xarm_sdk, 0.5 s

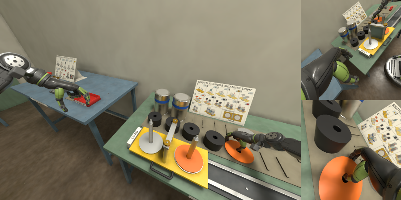R 484 -530 16, 4 1 -100, 94 33 4, 52, tips 15 12 124, 24 80 125, 7 79 125, -10 40 60, -21 39 54. L 475 338 341, -19 -15 -97, -64 77 0, 70, tips 15 -4 125, 24 -89 126, 7 -89 126, -10 -40 66, -22 -39 60. Base. Head 0 34. Camera 111 0 621, 82 0 -57, 0 -100 0
right.set_servo_cartesian([483.6, -529.6, 15.9, 177.5, 0.4, 109.5])
right.set_gripper_position(461)
right.move_thumb(15.2, 12.4, 124.3)
right.move_index(24.4, 79.5, 125.4)
right.move_middle(6.7, 79.5, 125.1)
right.move_ring(-9.5, 40.4, 59.7)
right.move_little(-20.5, 39.1, 54.3)
left.set_servo_cartesian([475.3, 337.6, 340.6, 179.9, -13.9, -140.4])
left.set_gripper_position(622)
left.move_thumb(14.6, -3.9, 124.5)
left.move_index(24.0, -89.2, 125.5)
left.move_middle(6.6, -89.1, 125.8)
left.move_ring(-10.0, -39.9, 65.7)
left.move_little(-21.6, -38.7, 59.7)
base.move(0.0, 0.0, 0.0)
head.move(0.1, 34.4)

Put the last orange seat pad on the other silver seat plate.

right.set_servo_cartesian([483.5, -530.2, 76.0, 177.4, 0.4, 109.5])
right.set_gripper_position(328)
right.move_thumb(17.1, 39.4, 119.1)
right.move_index(22.8, 65.1, 123.5)
right.move_middle(6.4, 66.0, 122.1)
right.move_ring(-10.4, 42.0, 56.5)
right.move_little(-20.5, 40.0, 52.3)
left.set_servo_cartesian([478.3, 319.2, 335.8, 175.0, -20.0, -132.9])
left.set_gripper_position(343)
left.move_thumb(14.7, -21.4, 124.6)
left.move_index(24.0, -75.1, 125.6)
left.move_middle(6.6, -72.9, 125.9)
left.move_little(-21.4, -38.7, 59.7)
base.move(0.1, -0.3, 0.0)
head.move(0.2, 34.4)
